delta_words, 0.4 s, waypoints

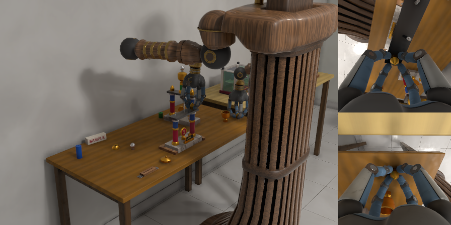R 442 974 2483, 0 100 0, 7 0 -100, 24, tips 0 -21 179, 21 0 180, 0 22 179, -22 0 179. L 125 776 2146, -6 100 -7, -91 -9 -40, 34, tips 0 27 179, 27 0 179, 0 -27 179, -27 0 179. Base. Camera 1713, 0 36 93, 100 1 0

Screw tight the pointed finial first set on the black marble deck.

R right 0 close 15t501503499i496500498m500494497r504500499 L down 1 tipaway 3 ccw 45 tipleft 3t500500500i499500500m500500500r500500500 B500500500
